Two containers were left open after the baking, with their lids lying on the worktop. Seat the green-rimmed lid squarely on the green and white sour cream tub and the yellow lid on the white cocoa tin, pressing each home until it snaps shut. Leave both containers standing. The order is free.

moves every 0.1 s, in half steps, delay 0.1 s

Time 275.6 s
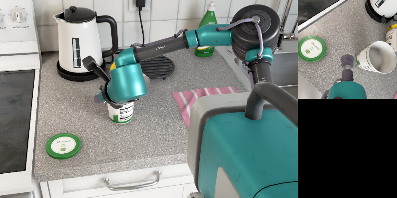C537 R466635429455569556539458582040e548571411

R434538434485496476500e414534505
R442536442484496475500e423540503
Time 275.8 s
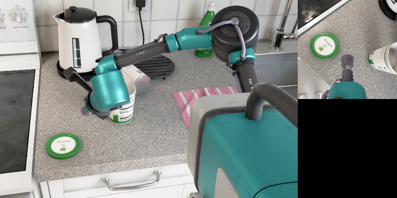C537 R458639422461576552534459585040e538575411

R454532451485496478500e436540500
R469522466490498483500e454536501
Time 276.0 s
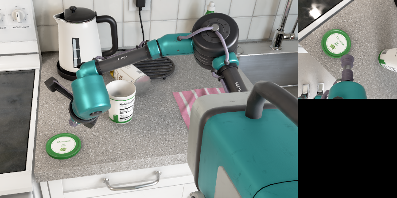C537 R453643416467582547529462588040e531579411

R482512481494498490500e471522499
Re490508499
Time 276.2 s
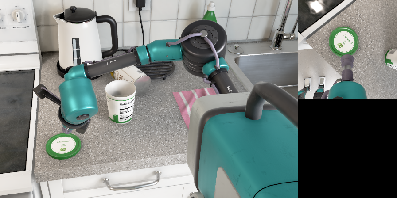C537 R451644414471584545527462589040e528581411

hold
R500500500500500500500
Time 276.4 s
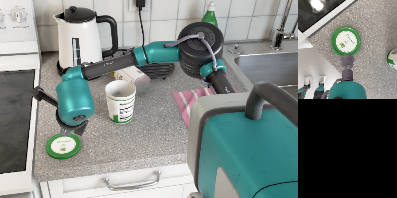C537 R451644414471585544527463589040e527582411

hold
R500502502500500500460
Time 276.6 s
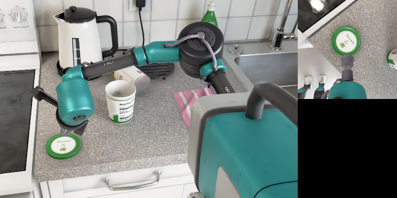C537 R451644414471585544527463589040e527582411

R499510504497500497500
R498522508491500494500e498526510
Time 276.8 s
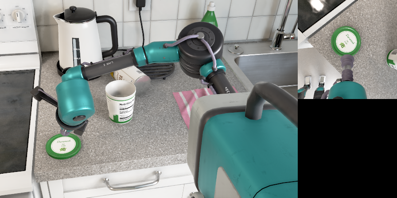C537 R451645414472585544526463589040e527582411

R492544516482502489500
R489566526475502483500e481562512
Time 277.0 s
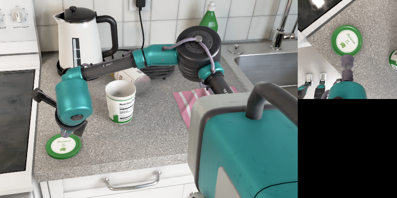C537 R450650416476589538526468591000e526587412

R482574532477500486500
R479572536484500492500
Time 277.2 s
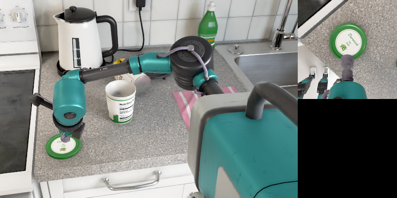C537 R448658419481594530524475594000e523594413

R482556531493500496500
R486538523e482536498
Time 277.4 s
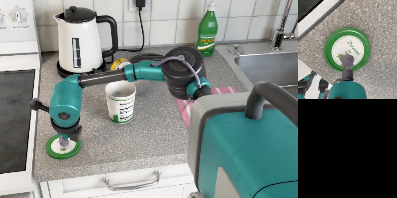C537 R446665423483595526523478595000e520599412

R492522515500500500500e494528500
R496516509e496522501
